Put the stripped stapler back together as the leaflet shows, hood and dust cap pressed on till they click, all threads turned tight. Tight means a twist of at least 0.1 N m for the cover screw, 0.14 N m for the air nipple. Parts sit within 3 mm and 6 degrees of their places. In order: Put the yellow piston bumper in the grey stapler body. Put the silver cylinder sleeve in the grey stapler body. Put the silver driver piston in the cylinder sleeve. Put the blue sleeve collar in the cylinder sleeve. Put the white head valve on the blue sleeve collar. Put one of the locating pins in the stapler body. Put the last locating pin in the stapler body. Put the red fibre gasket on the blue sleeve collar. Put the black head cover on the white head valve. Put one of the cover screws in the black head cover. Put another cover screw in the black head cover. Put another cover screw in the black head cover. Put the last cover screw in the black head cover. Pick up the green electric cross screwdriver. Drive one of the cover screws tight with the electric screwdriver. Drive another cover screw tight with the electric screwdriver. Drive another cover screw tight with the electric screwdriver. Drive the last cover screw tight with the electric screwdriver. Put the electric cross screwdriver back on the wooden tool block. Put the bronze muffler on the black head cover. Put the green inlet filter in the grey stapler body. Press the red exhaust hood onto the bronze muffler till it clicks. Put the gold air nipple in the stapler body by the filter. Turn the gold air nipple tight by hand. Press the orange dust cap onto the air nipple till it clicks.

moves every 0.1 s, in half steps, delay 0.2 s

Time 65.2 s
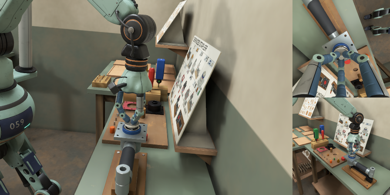C522 R501573396500600500457500590009t500488646i511506646m489506646e432467426

R500508500
hold
hold
hold
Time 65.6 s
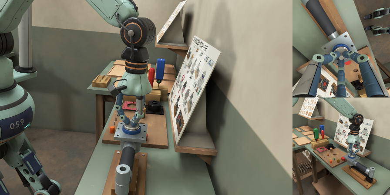C522 R501575396500600500457500590009t500488646i511506646m489506646e432467425

Rt500504498i494497497m505497497
Rt500500501i499500500m501500500
R500498500t500498500i502501500m498501500
Rt500496500i504502500m497502500
Rt500496499m497502499
hold
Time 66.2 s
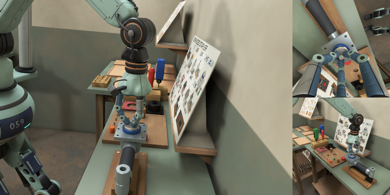C522 R501575396500600500457500590012t500486647i512507647m487507647e432467425

Rt500498500i502502500m498501500
hold
hold
hold
R500492500t500499500
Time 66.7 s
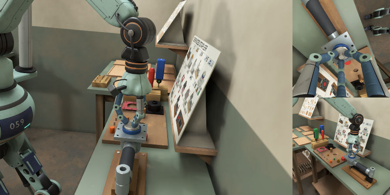C522 R501575396500600500457500590020t500482646i516509647m484509646e432467425

R500478500
R496470510500502500500
R490472527500506500500
R483484551500512500500
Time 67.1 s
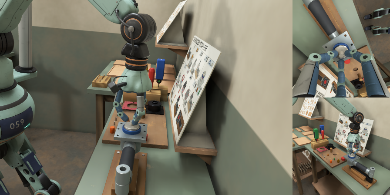C522 R501571397500600500457500590021t500481646i516509647m484509646e431466426

R473506578500516500500
R468524593500518500500t500501499i497498498m502499499
R467536597500518500500t500505498i493496496m506497497
R467542595500518500500t500501500i498499500m501500500
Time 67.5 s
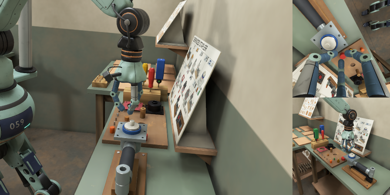C522 R497570410500600499466501594021t500481646i516509647m484509646e427461431

R467548592501520501500t500502500i497498499m503498499
R468550588503520500500t500505498i494496497m506496497
R470556586501518499500t500500501i502501501m499501501
R473560580500518500500t500500501i500500501m500500501
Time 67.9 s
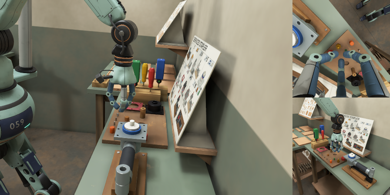C522 R490580431500600499481500598013t500484645i512507645m487507645e426458439

R473566578501518501500t500496502i505503503m495503503
R478564564501516501500t500499501m497501502
R486554540501512499500m498501501
R494534517501508499500
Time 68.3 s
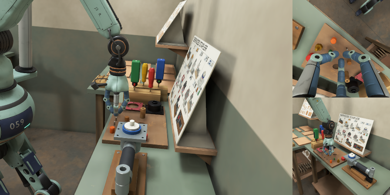C522 R484594449500600500494500600014t500484646i512507646m487508646e430461446

R497516506
hold
hold
hold
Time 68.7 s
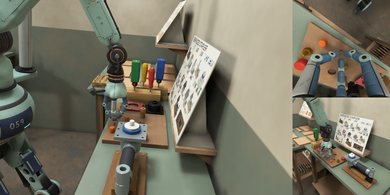C522 R482600452500600500500500600016t500484647i514508646m486508646e434465448

hold
R500506500
R501512501
R501518501
R500520500
R499518499
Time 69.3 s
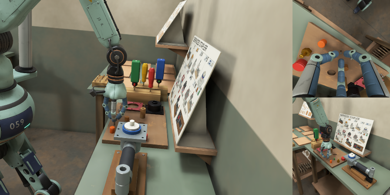C522 R482602453500600500499500600016t500484647i514508646m486508646e435466448

R501514499
R500510500
R500506500
hold
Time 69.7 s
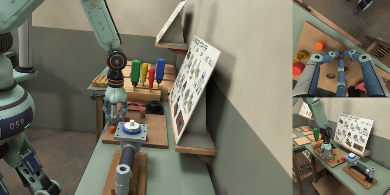C522 R483605452500600500499500600016t500484647i514508646m486508646e437468448

hold
Rt500505500i496498500m504498500
hold
Rt500505500i496498500m504498500
Rt500505500i496498500m504498500
